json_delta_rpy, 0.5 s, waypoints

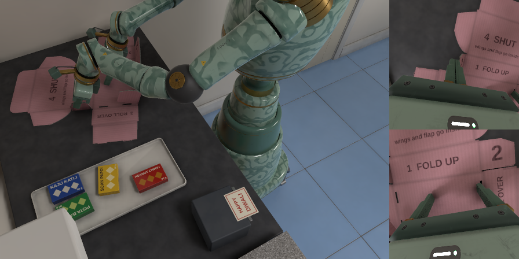R 549 -53 18, 44 5 -90, 12 -99 0, 102. L 615 146 75, 43 1 -90, 4 -100 1, 0. Base. Camera 319 861 880, -6 -59 -81, -100 9 0

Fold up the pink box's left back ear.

{"right": {"position": {"x": -0.6, "y": 0.2, "z": -13.2}, "rotation": {"roll": -0.1, "pitch": 0.9, "yaw": 0.0}}, "left": {"position": {"x": 4.0, "y": -66.7, "z": -20.5}, "rotation": {"roll": -0.4, "pitch": 0.2, "yaw": -0.2}, "grip": 0.05}, "base": {"forward": -0.1, "left": -0.1, "turn_left": 0.0}}
